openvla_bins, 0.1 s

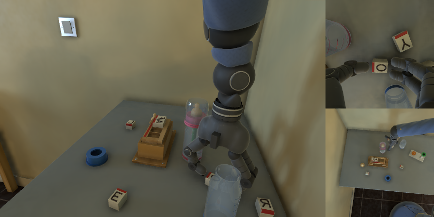R 128 178 468, -3 91 40, 79 27 -55, 45, tips 0 -34 158, 15 33 160, -15 33 160. Base. Camera 365, 3 -91 -41

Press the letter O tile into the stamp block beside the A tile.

128 128 128 128 128 128 57 128 128 128 128 128 128 128 128 128 128 128 128
